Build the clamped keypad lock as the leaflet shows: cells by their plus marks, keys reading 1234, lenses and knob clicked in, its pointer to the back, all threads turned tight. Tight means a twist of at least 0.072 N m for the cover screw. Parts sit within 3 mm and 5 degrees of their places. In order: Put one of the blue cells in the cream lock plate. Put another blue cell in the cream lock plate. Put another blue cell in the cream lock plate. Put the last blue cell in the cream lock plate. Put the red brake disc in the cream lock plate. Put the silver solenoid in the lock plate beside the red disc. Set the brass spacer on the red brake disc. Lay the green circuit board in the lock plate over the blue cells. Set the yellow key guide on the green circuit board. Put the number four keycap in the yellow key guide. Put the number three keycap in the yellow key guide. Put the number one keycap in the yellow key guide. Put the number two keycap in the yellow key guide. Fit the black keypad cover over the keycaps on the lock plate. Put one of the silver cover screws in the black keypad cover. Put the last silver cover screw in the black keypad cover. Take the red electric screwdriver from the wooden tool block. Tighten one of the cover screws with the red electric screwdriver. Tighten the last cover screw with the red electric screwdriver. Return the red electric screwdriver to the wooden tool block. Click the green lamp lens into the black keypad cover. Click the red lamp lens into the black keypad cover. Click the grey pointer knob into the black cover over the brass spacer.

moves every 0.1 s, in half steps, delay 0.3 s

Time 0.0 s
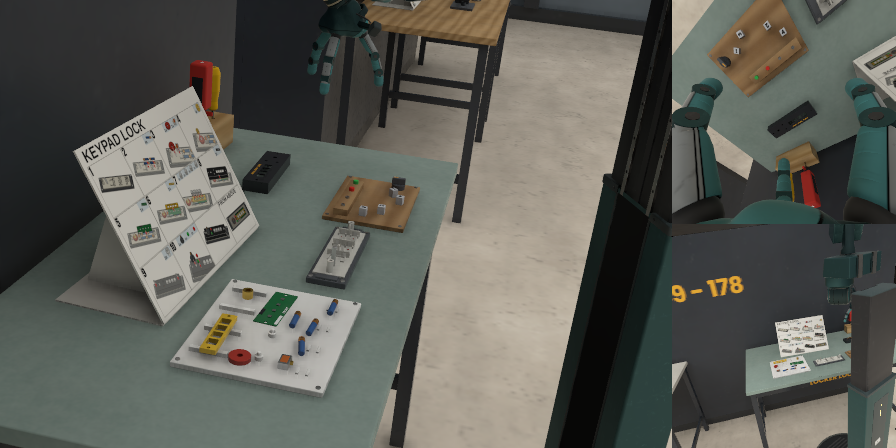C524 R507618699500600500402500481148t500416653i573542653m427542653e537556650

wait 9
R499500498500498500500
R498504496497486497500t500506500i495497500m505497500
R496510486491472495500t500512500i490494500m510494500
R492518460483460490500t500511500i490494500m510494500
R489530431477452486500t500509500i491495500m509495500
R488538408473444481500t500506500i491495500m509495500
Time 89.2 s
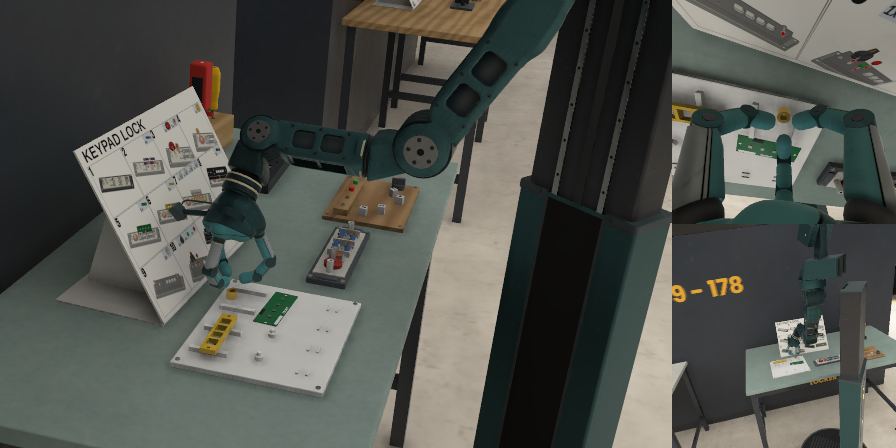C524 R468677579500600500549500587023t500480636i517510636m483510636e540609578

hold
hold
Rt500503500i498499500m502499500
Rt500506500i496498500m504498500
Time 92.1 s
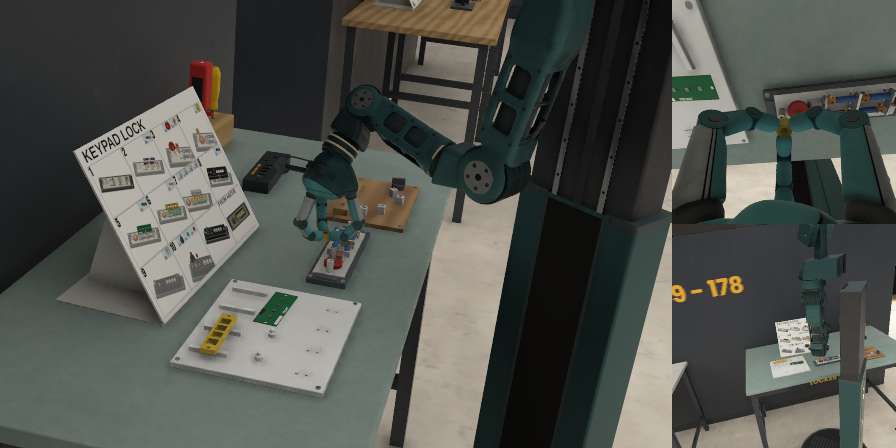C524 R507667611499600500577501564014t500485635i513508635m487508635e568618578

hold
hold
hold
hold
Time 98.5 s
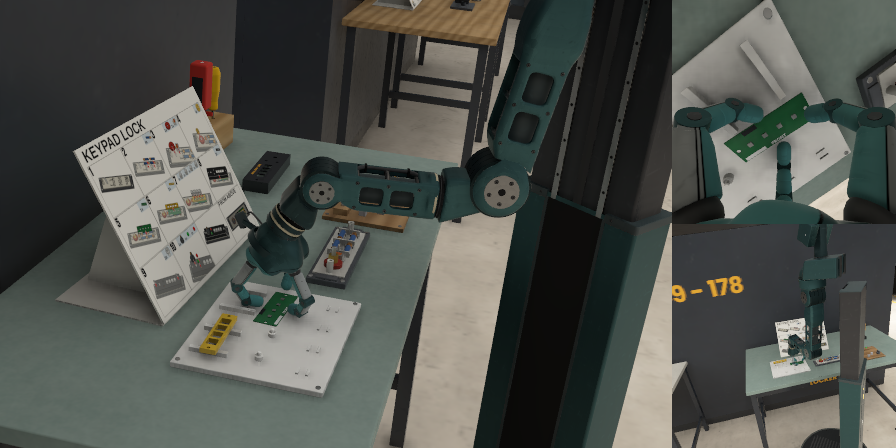C524 R488682577507597525597487522052t500466638i530517639m471517638e567618568

Rt500505499i496497498m504498499
Rt500504499
R500504500m504498499
Rt500497501i498499499m501499500
Rm501499499
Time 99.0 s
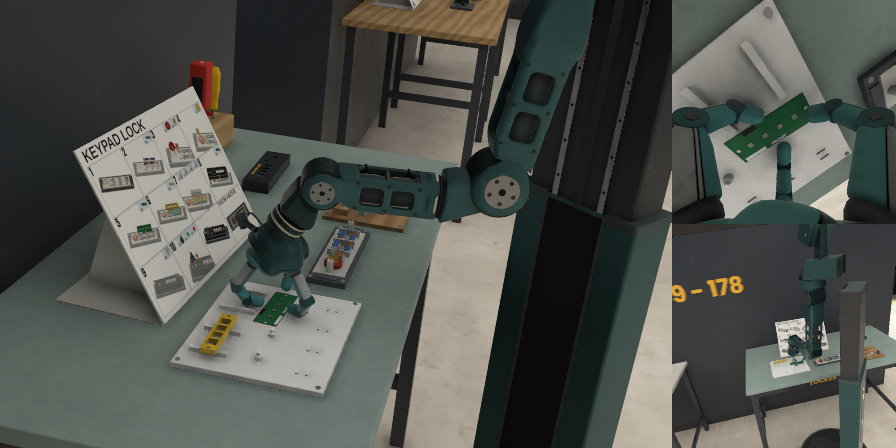C524 R489682577507597525597487522049t500468637i529517639m472516638e567618568

Rt500501500i496498498m504498498
Rt500503499i493496497m507496497
Rt500504499i493496497m507496497
Rt500504498m508496497
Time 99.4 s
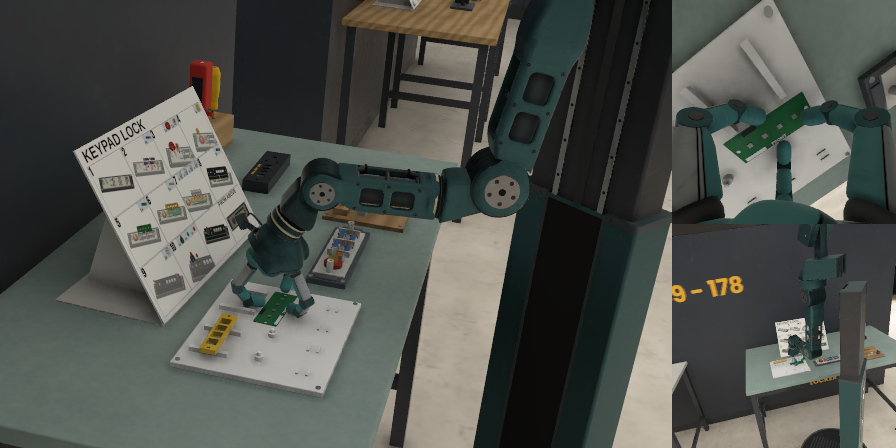C524 R488683577507597525597488522045t500468637i525515637m474515637e567618568

hold
hold
R500494500
R502484502
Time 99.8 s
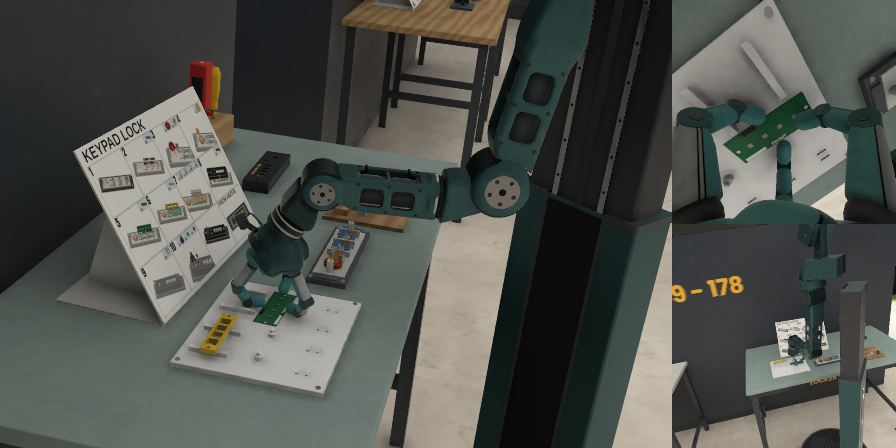C524 R488683577506597525597488522039t500469637i519511634m474515637e567618568

R505466511
R511454525
R524448553500498500500
R537450581
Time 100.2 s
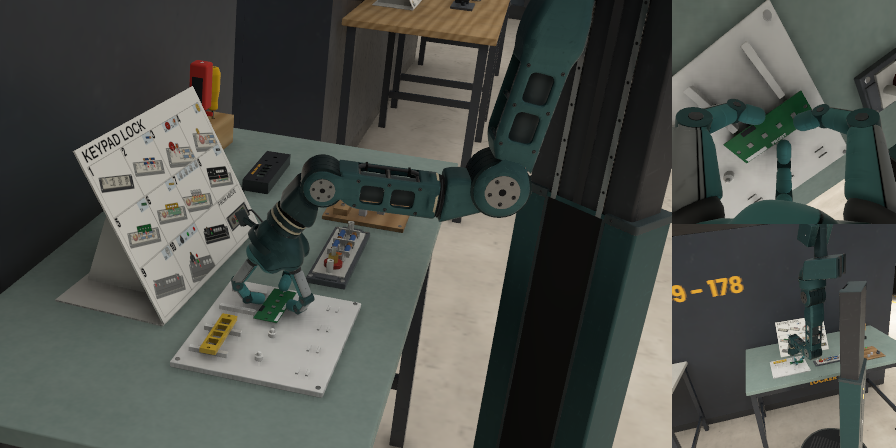C524 R489681577507597525597487522039t500468637i518510634m474515637e568618568

R545464600
R547478610
R549486615
R549488615502498500500
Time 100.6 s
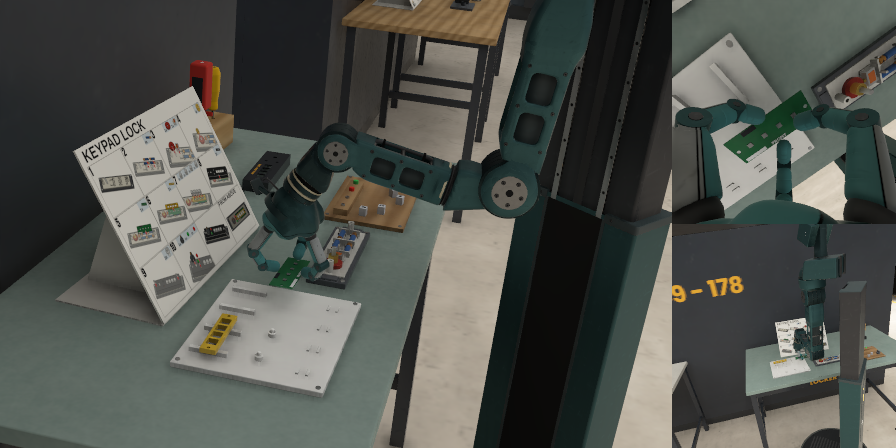C524 R494670590506597525596488523039t500468637i518510634m475515637e572619569

R549488613
R547488612502498500500
R545490610500498498500
R545496600500496498500
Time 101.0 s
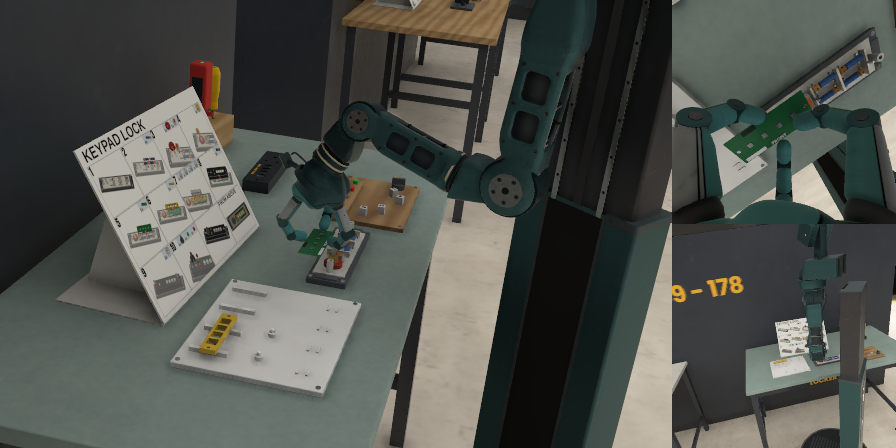C524 R505667614506597525596488524039t500468637i518510634m475515637e575619570

R533516576
R522538549502498498500
R511542523502498498500
R503532506
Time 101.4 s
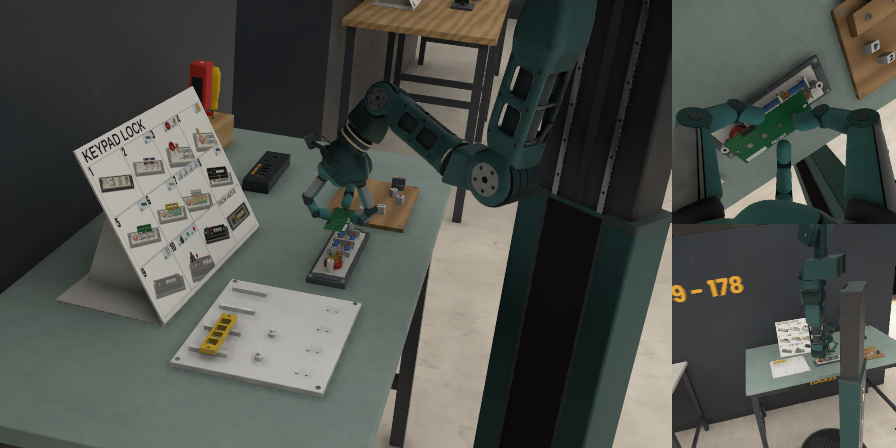C524 R514666636505597525596488526039t500468637i518510634m475515637e571618576

R500516500
hold
hold
R500500500
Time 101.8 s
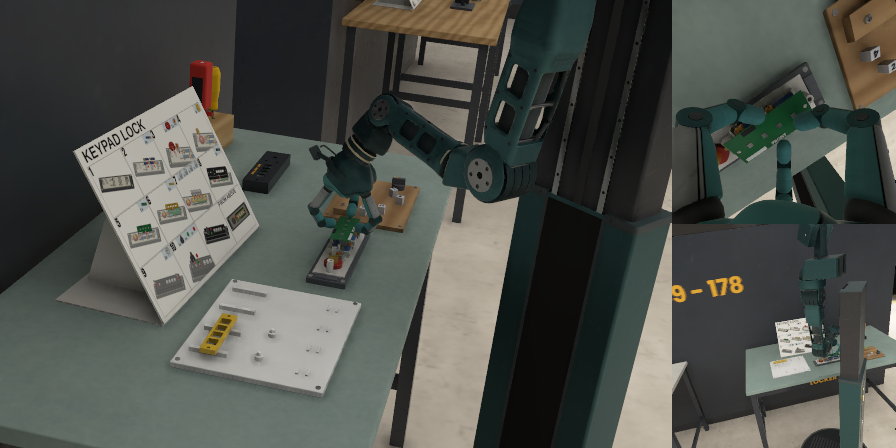C524 R516673641505597525595488527039t500468637i518510634m475515637e570618579

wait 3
R500504500500502502500
R500508498
R502514498500502500500
R502516500502502500500m506495497
R500516500m506495497
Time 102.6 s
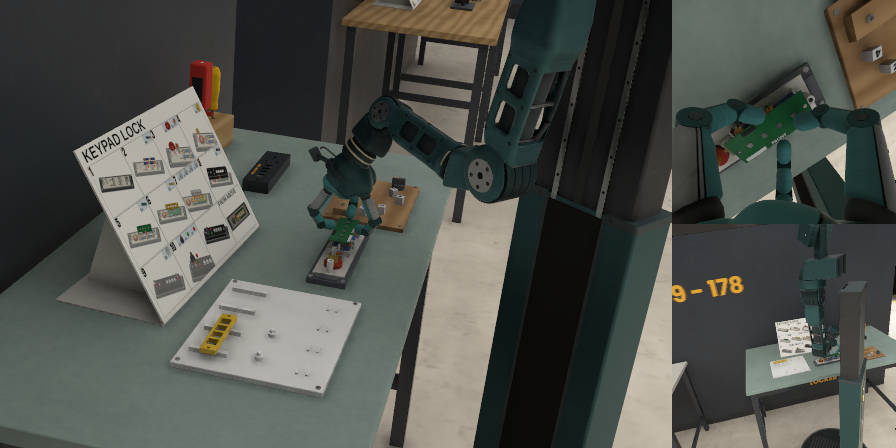C524 R516674641505597525596488527039t500468637i518510634m475515637e570618579

R500514498m506495497
R500508500m506495497
R500504500m506495497
Rm506495497
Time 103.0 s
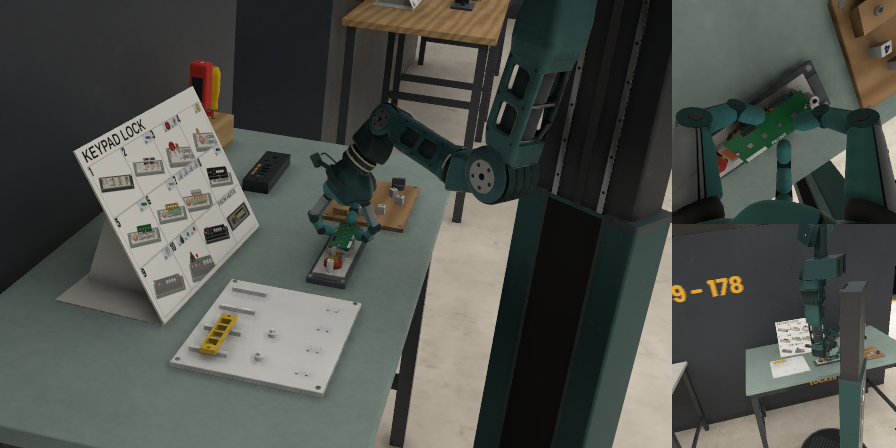C524 R517677641505596526596488525039t500468637i518510634m475515637e571618578

Rm506495497
Rm506495497
Rm506495497
Rt500504498m504496497
R500498500t500501499m502499499
R500496500t500499501m499500500
R500494500t500498502i501501500m499501500
R500494500t500498503i502501500m498501500
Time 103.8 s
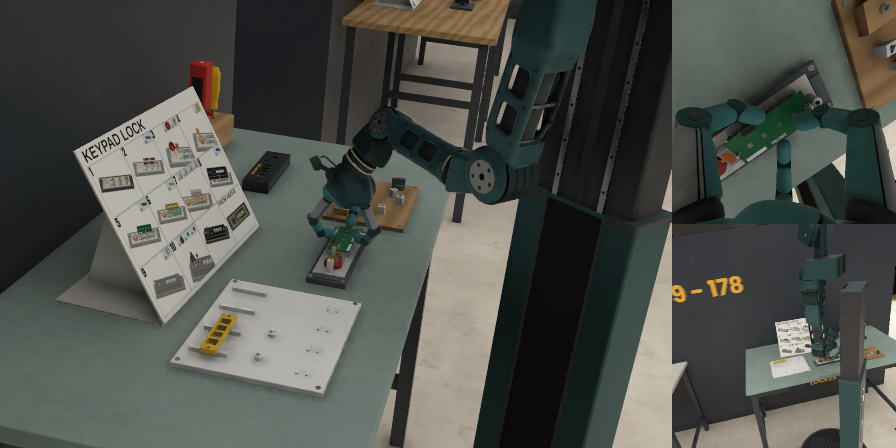C524 R517678641505596526596488526039t500468637i518510634m475515637e571618578

Rt500496507i509505504m494503505
Rt500497504i511506507
Rt500500499i510506506
Rt500501498m499501501
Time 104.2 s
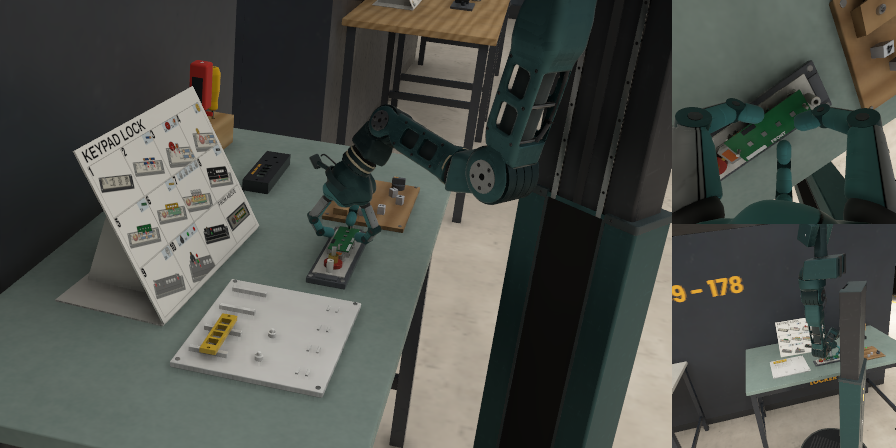C524 R517677641505596526596488525041t500466639i519511634m474515637e571618578

Rt500501498
Ri501501501
hold
hold
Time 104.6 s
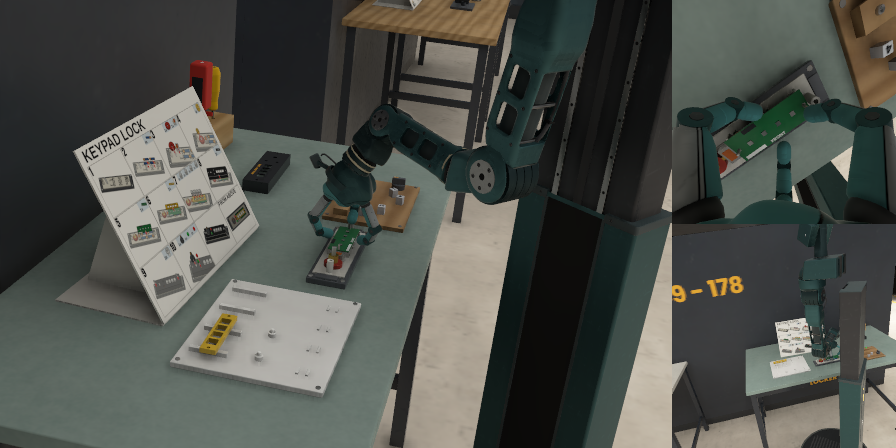C524 R517677641505596526596488525054t500465641i530517640m469518642e571618578

R500486500t500501498i498499496m502499496
R500468498t500504497i497498499m503498499
R497448494t500510496i487493495m513493495
R492440485498498500500t500502498i499499498m502499497
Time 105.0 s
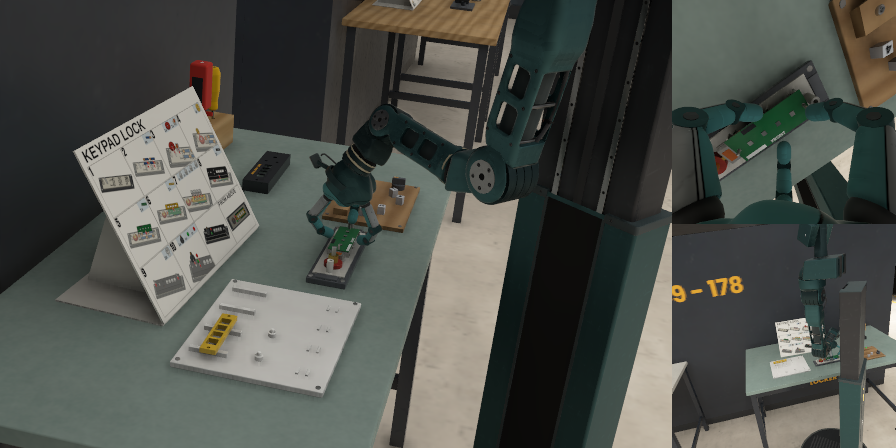C524 R517677641505596526596488525055t500465641i531518641m469518642e571618578

R478456461496494500500t500505499i491495495m509495495
R465482437492488497500t500496501i505503499m495503499
R454500414490484497500
R445506403490480497500t500497499
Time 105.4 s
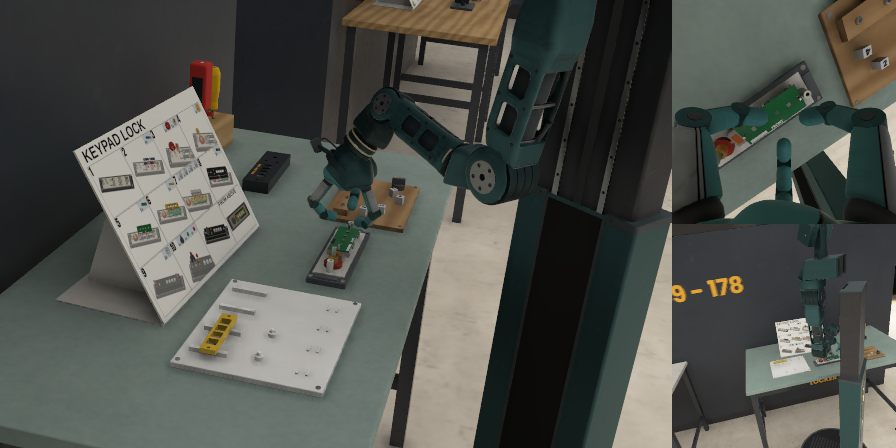C524 R516667639505597526596489526038t500472637i523513637m477513637e571618578

R444508397490478497500t500499499
R444506397490476497500
R444506397490476499500
R444506397490478499500
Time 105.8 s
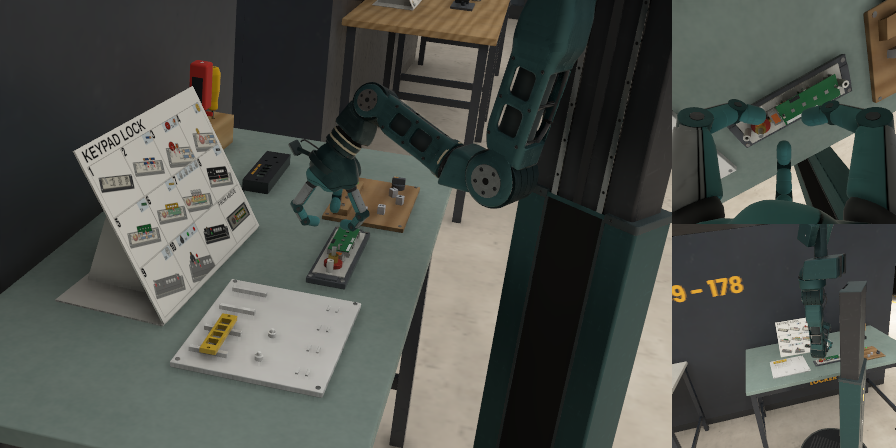C524 R507666623504598521592488537046t500468637i527516636m473516636e570618575

R442506396490478501500
R442506394488478501500
R442506394488480501500
R442506396490482501500
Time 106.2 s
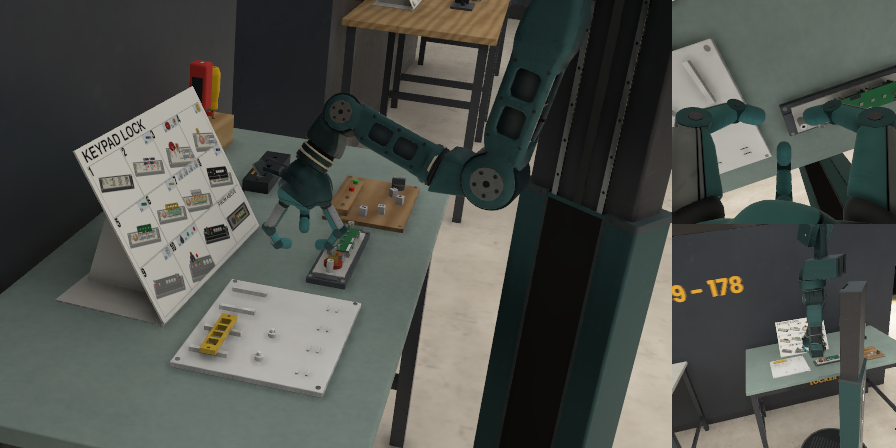C524 R495667600503599516584489553048t500468637i528516636m472516636e567618573

R442508396490482501500
R442506396490484501500
R444506399490486503500
R447506405490490503500
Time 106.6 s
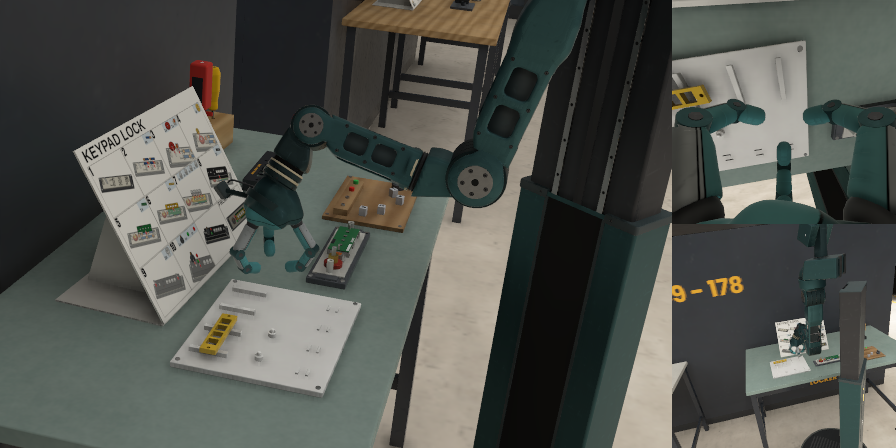C524 R483668578502600509575493565048t500468637i528516636m472516636e559617572

R457506422492492503500
R467508442494494503500
R482520468
R491528487
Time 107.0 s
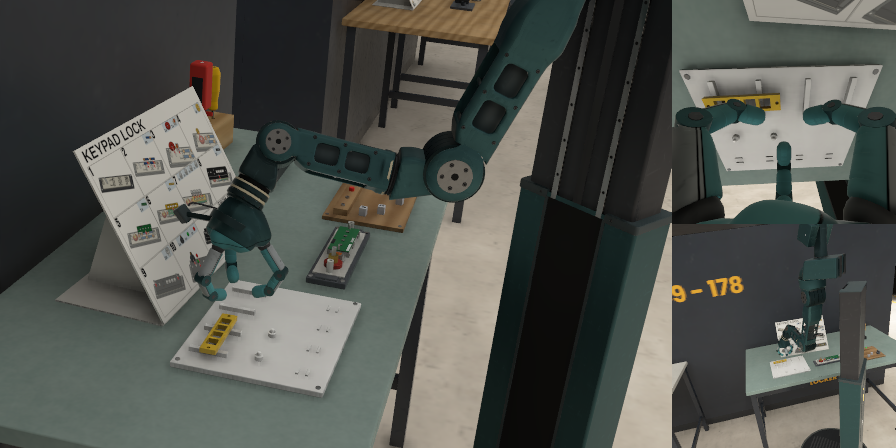C524 R471670556501600503568497573048t500468637i528516636m472516636e548613568

R500520500
R500506502
hold
R500500500
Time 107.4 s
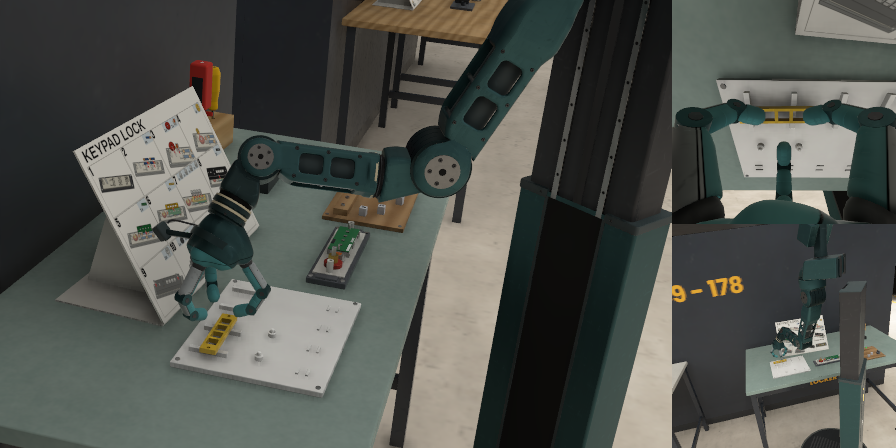C524 R466674548500600500566500575048t500468637i528516636m472516636e544611566

hold
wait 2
R502518500
R502534500
R502536500
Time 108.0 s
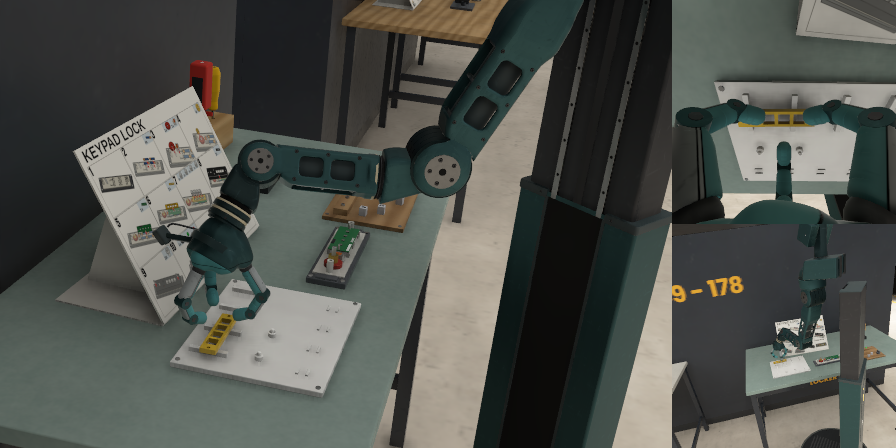C524 R466675548500600500566500575048t500468637i528516636m472516636e544611566

R500526500
R500514502
hold
hold
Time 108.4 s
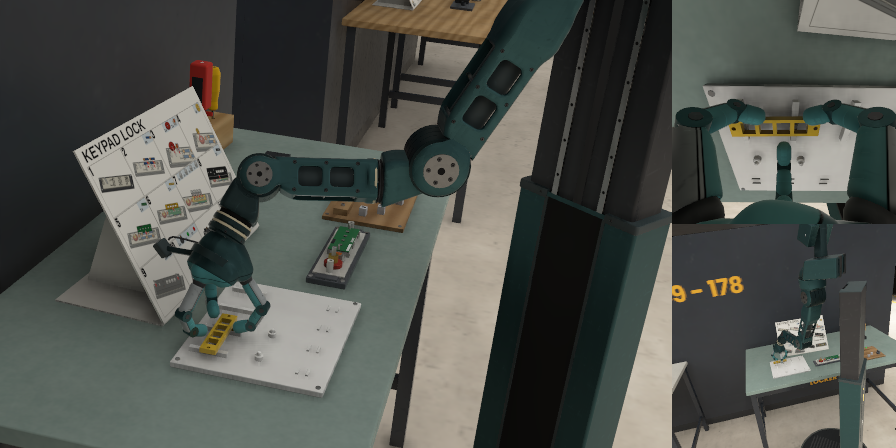C524 R466681548500600500566500575048t500468637i528516636m472516636e543611566

Rt500502500i498499500m502499500
Rt500504500i496498500m504498500
hold
Rt500506500i496498500m504498500
Ri496498500m504498500
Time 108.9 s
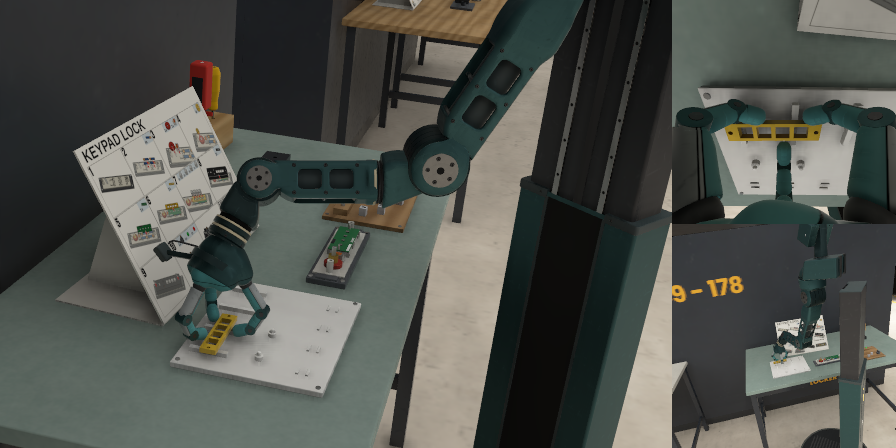C524 R466682549500600500566500575046t500469637i527516636m473516636e543611566

Rt500501499i498499499m502499499
Rt500502498i496498498m505497497
Rt500504498i494497497m507496496
Rt500504498
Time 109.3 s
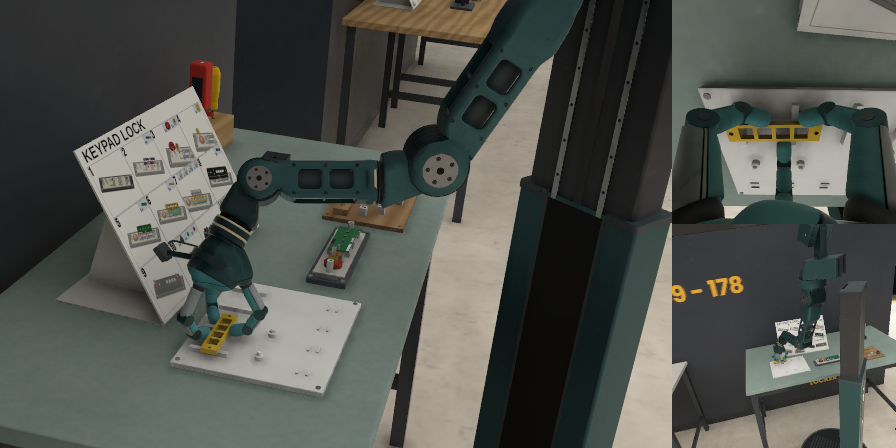C524 R466682549500600500566500575036t500475637i523513636m477513637e543611566

Rt500504498
Rt500504498i495497497m507496497
hold
hold
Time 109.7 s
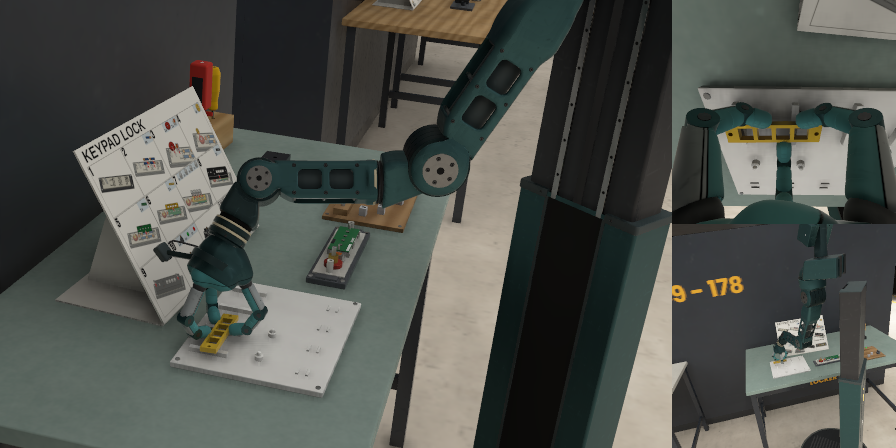C524 R466682549500600500566500575033t500476635i520512635m478513636e543611566

R500490500
R503478506500498500500
R513470526i496498498
R527468547500496498500
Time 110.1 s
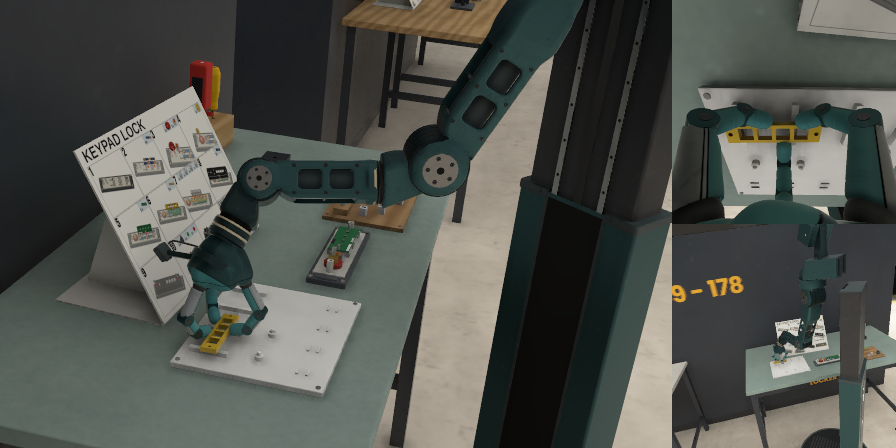C524 R466682549500600500566500575032t500477635i520511635m477513636e543611566

R541474575500496498500
R551482597500496500500
R556488607500496500500
R557488611
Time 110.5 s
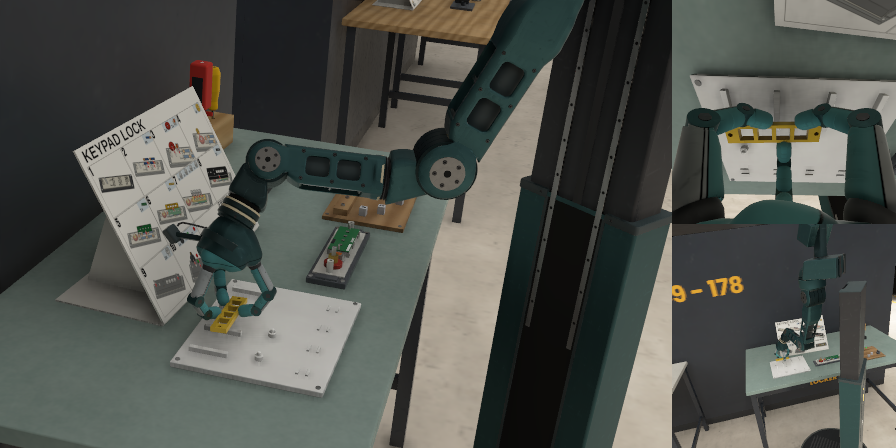C524 R470675555500600500565500576031t500477635i519511635m477513636e547613568

R557488611
R557488612
R557490612500502498500
R557490612500504498500
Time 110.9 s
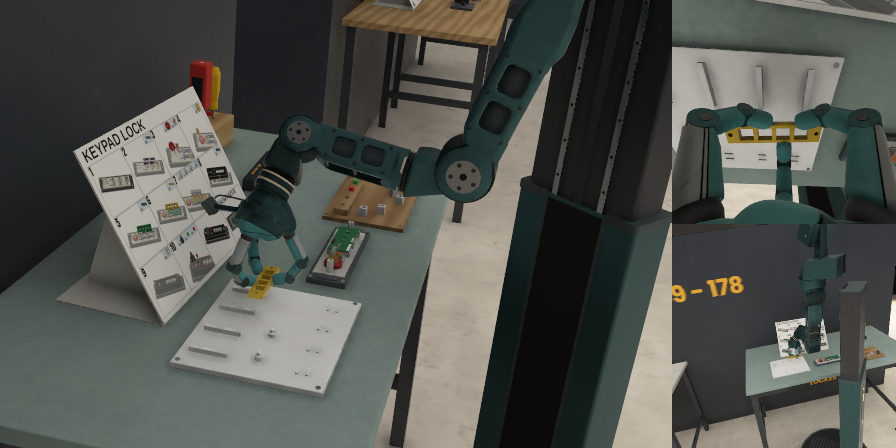C524 R482672578499600500563501578031t500477635i519511635m477513636e556616573

R557488613502506498500
R557486613502506498500
R557488613502506498500
R557490612
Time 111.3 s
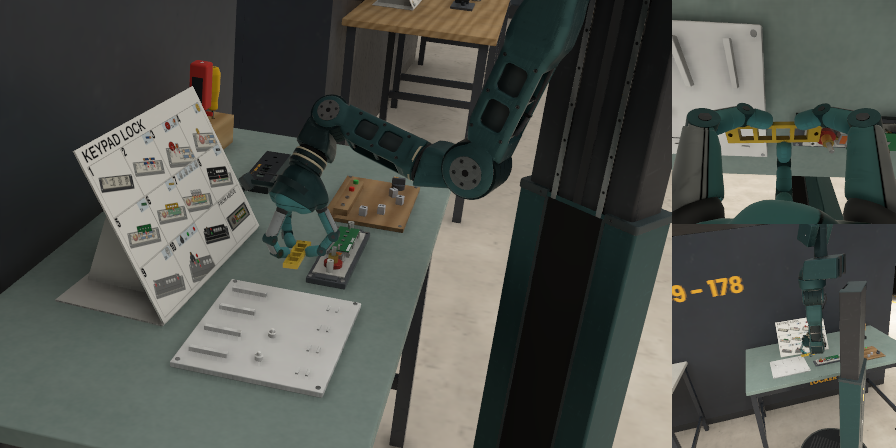C524 R494670601499600499565501576031t500477635i519511635m477513636e561616579

R556490607500504498500
R553494601
R539516577
R524536551
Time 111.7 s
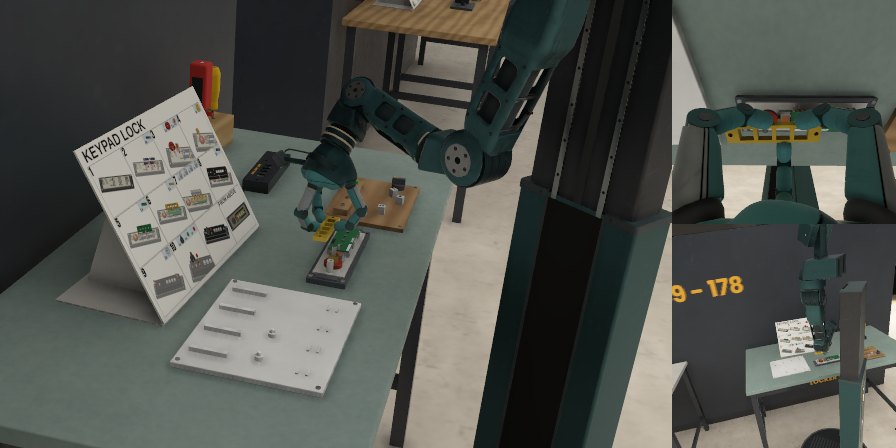C524 R506668625499600500567501574031t500477635i519511635m477513636e562615587

R513542526502502500500
R505532509
R500518500
hold
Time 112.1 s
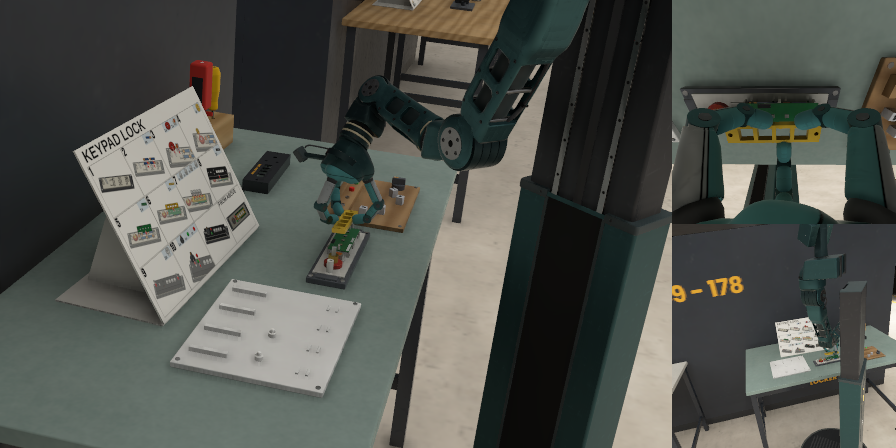C524 R514672640500600499568501573031t500477635i519511635m477513636e561612596

hold
R500500500
hold
hold
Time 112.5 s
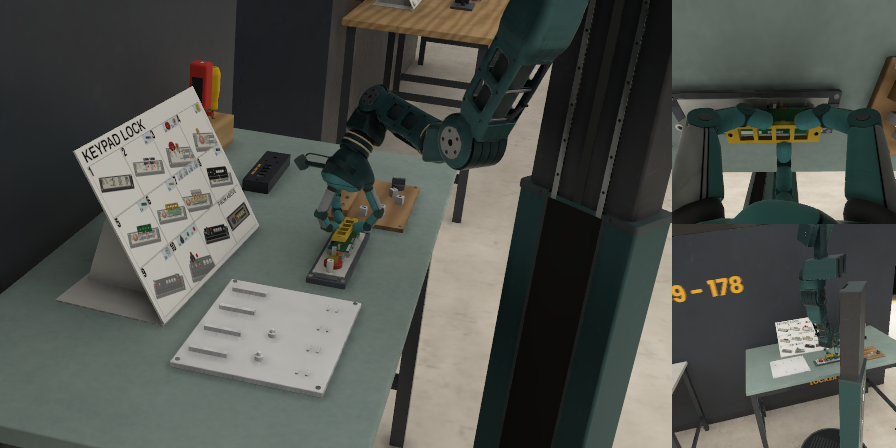C524 R514675640499600500569500573031t500477635i519511635m477513636e561612597

hold
R500502500502498500500
R500504500506496503500
R500508498507496505500
R500512498507496505500
R500514498
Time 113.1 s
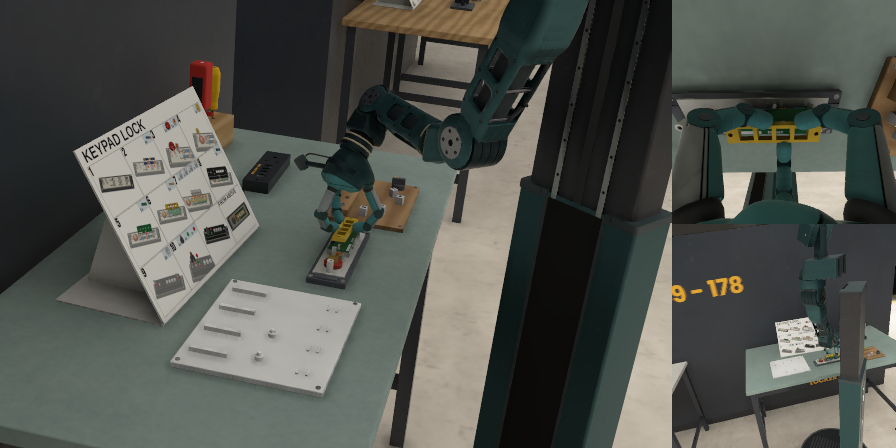C524 R514676640499600501568500573031t500477635i519511635m477513636e561612597

R500514500
hold
hold
R500500500
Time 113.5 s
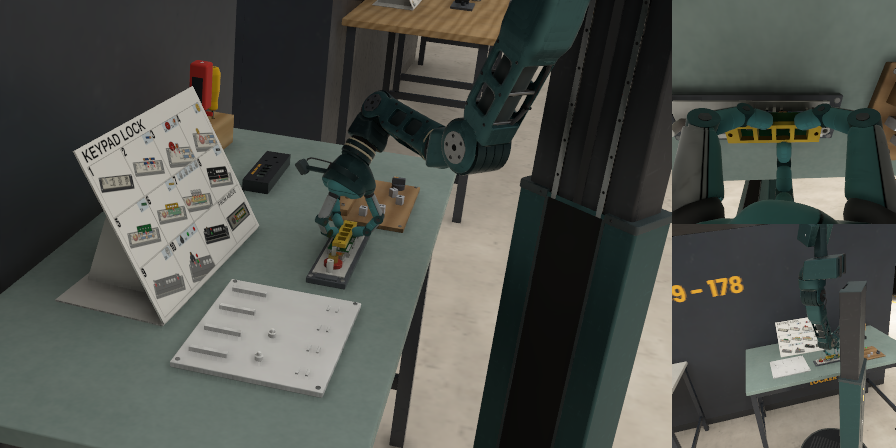C524 R514678640496600505566499575031t500477635i519511635m477513636e562613594

hold
hold
Rt500501499i498499499m506496497
Rt500498500i501501500m502499499
Rt500494501i506503501m498501500
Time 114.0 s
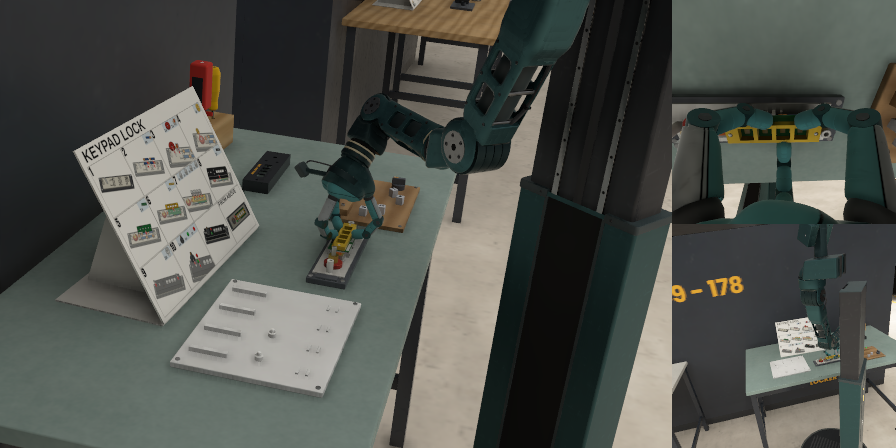C524 R514679640496600505566499575031t500477635i519511635m477513636e562613595

Rt500493502i507504502m497502501
Rt500494501m496502500
Rt500495501
hold
Rt500499501i497498499m503498499
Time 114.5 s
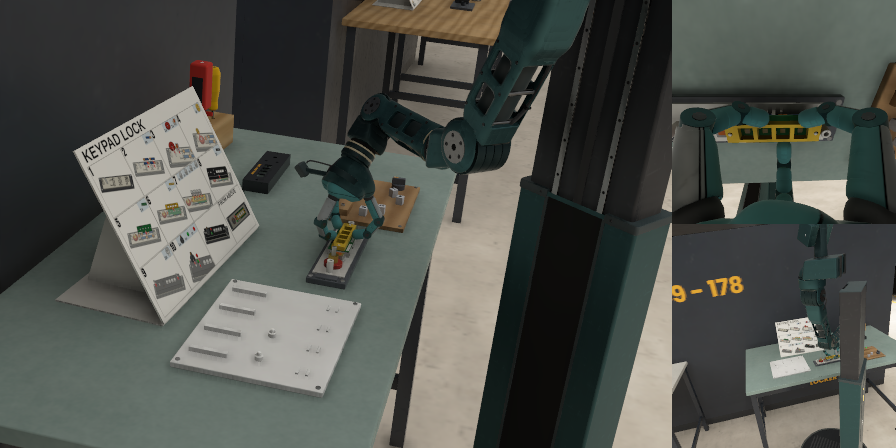C524 R514679640496600505566499575040t500472636i524514636m475514636e562613595

Rt500504499i492496496m508495496
Rt500508498i488493493m513493494
Rt500500501i503502501m498501501
Rt500497501m495503503
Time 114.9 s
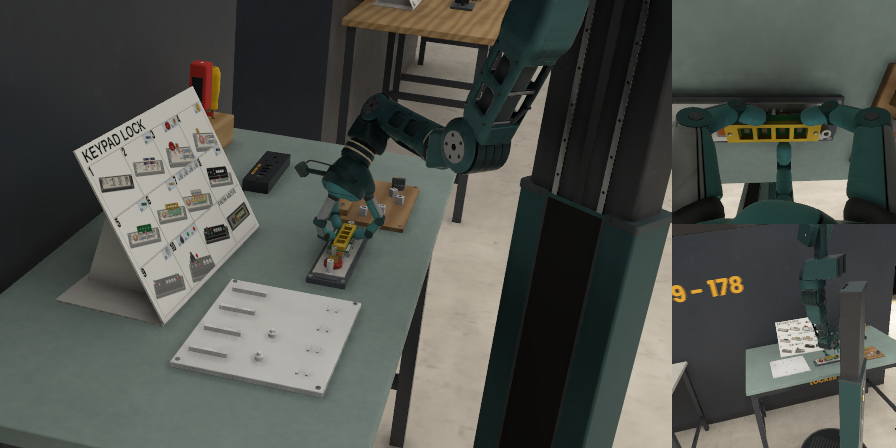C524 R514679640496600505566499575043t500469636i525514636m475515636e562613595

Rt500495502i508504504
Rt500496501i504502502
R498490500i501501500
R496470500
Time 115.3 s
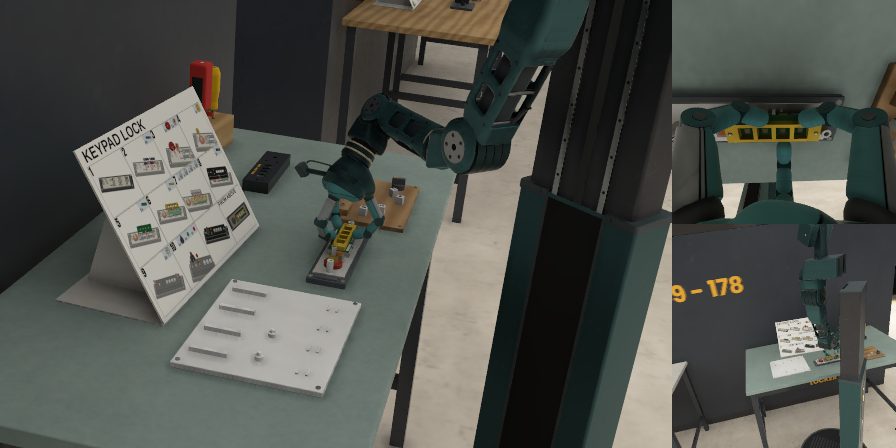C524 R514679640496600505566499575041t500471636i524514636m475515636e562613595

R479452508496506500500t500501500
R451444518493514495500m501500500
R439452521493516495500
R450472516495512495500
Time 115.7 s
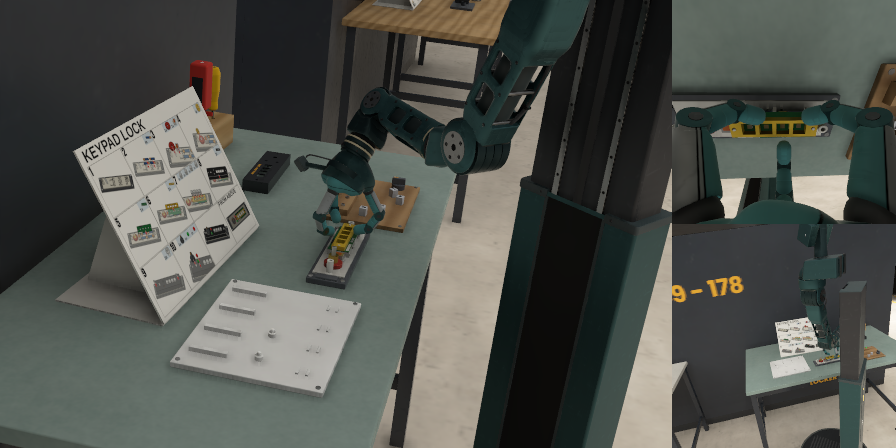C524 R513675640496600505567499575046t500468637i527515637m473516637e562613594

R473488507496508498500
hold
hold
R502500500
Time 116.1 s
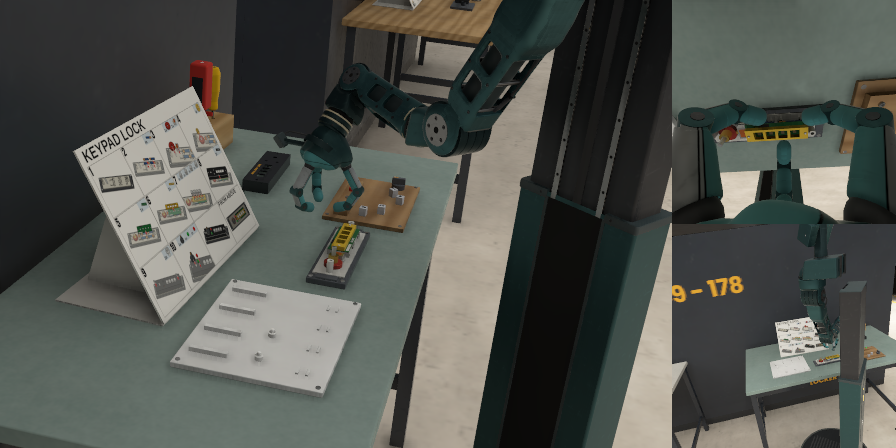C524 R503667644500600500573500568045t500470637i527515636m474515637e555608601

hold
hold
hold
hold
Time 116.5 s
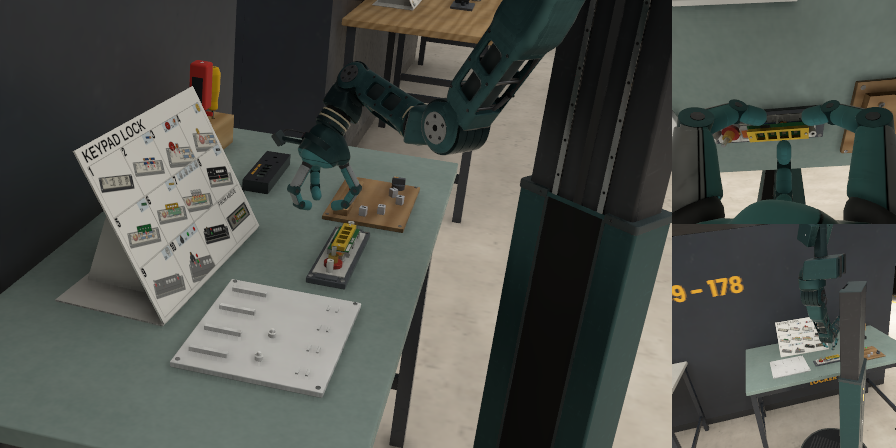C524 R502666644500600500574500567045t500470637i527515636m474515637e554608602

hold
hold
hold
hold
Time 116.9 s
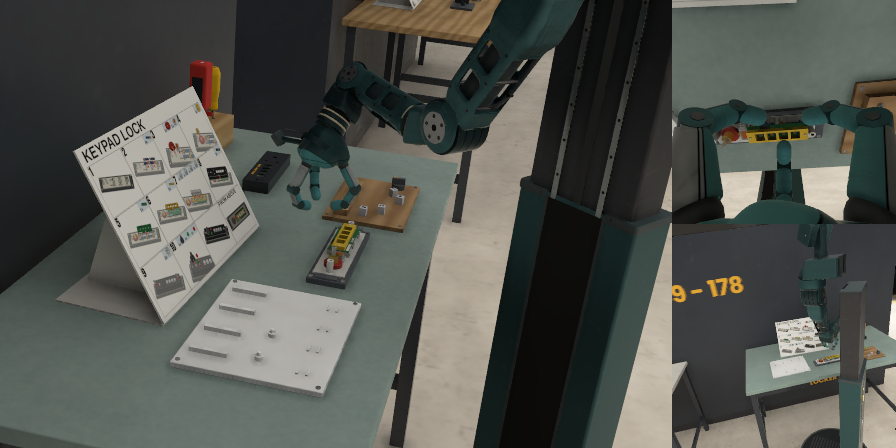C524 R502666644500600500574500567045t500470637i527515636m474515637e554608602

B498500501
B488500509
B473499522
B458498540
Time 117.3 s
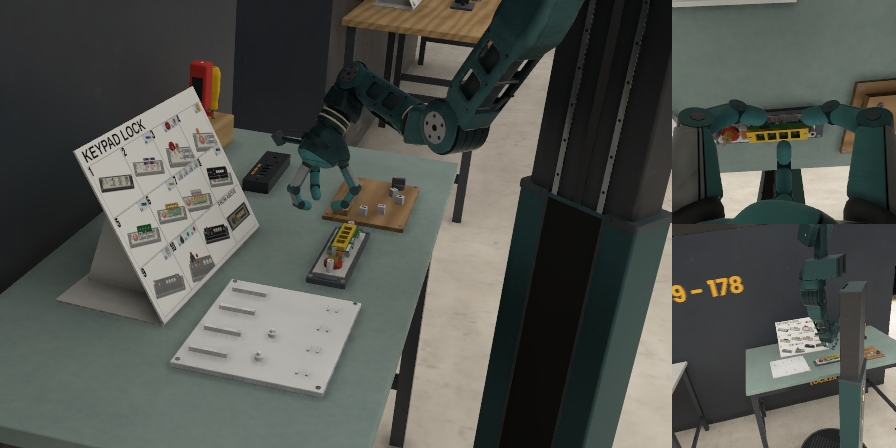C524 R502666644500600500574500567045t500470637i527515636m474515637e554608602

R507498505 B450497549
B448497549
B453497545
B464497535
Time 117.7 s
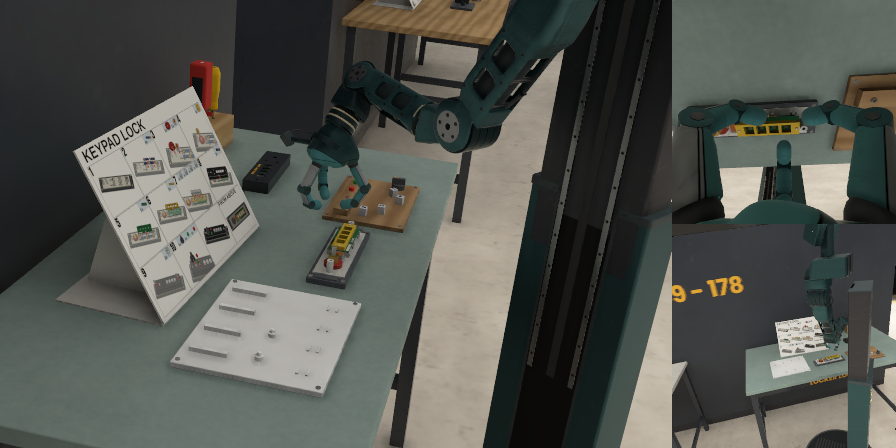C524 R508666647500600500571500571045t500470637i527515636m474515637e561608607

B481498521
B489498507
R495500495 B482498497
B466498492
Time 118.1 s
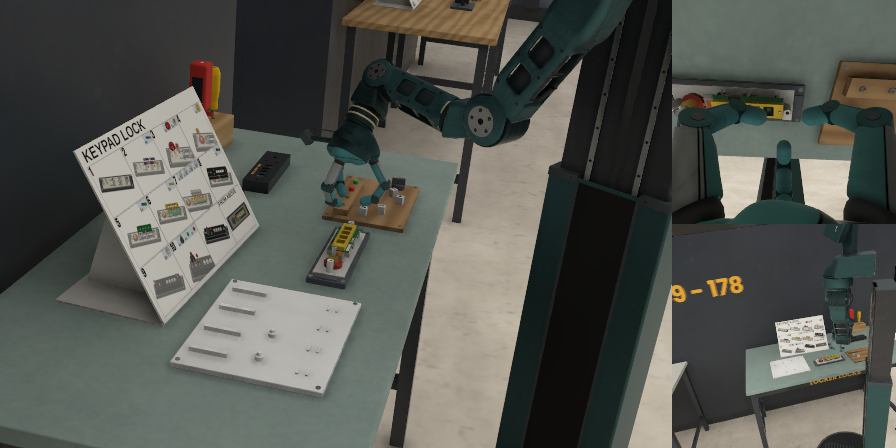C524 R516666651500600500563501578045t500470637i527515636m474515637e572608616

B453498491
B447499489
R509498511 B449499488
B458499491
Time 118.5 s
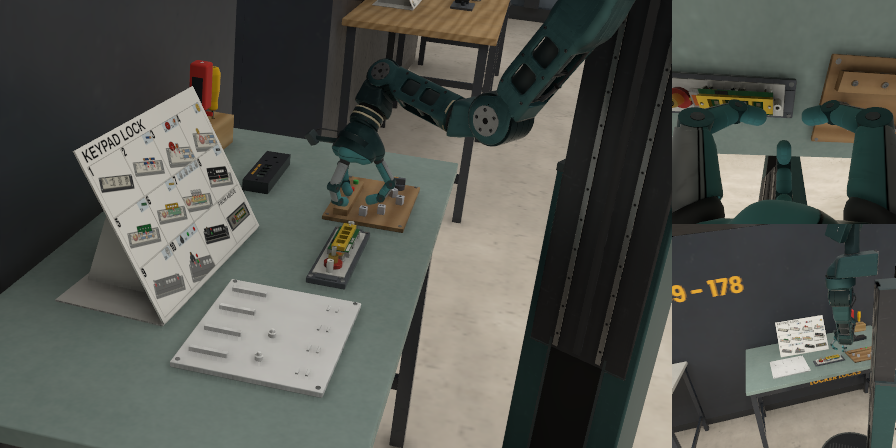C524 R521666656501600501563499578045t500470637i527515636m474515637e578608622

B473499494
hold
hold
hold
